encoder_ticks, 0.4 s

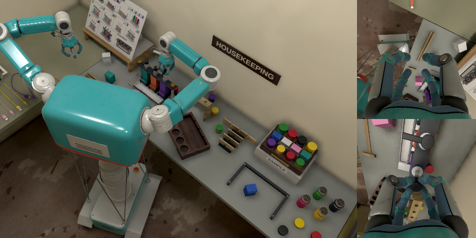R joints 83 50 -64 99 96 -96 122, 459 -166 211, -4 3 -100, 56 -83 -5, 15, tips 0 -14 121, 13 0 122, 0 15 122, -15 0 122. L joints 101 88 -84 123 -69 87 97, 368 321 271, 0 -1 -100, 74 67 0, 35, tips 0 24 123, 24 0 123, 0 -24 123, -24 0 123. Torso joints 422. Base. Camera -698 -532 1545, 54 13 -83, 29 -96 4
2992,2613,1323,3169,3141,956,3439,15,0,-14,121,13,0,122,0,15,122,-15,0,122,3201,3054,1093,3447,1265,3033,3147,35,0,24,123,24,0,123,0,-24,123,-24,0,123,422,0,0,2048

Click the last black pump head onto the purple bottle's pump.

2983,2611,1314,3179,3121,970,3494,1,0,13,101,-25,1,87,-1,-23,87,25,1,85,3201,3054,1093,3447,1265,3033,3147,35,0,24,123,25,0,123,0,-25,123,-25,0,123,422,0,0,2048
